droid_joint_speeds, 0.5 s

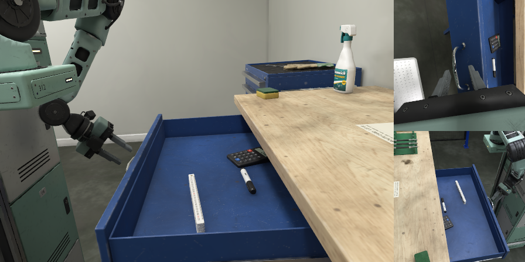R joints -77 76 24 135 -121 80 -65, 297 202 87, 65 29 -70, 71 10 70, 42. Torso joints 799. Camera 546 -582 395, -2 95 -30, 100 0 -7

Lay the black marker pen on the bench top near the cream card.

[0.82, -0.67, 0.06, 0.30, -0.46, -0.84, -0.33, 0.61, -0.002]
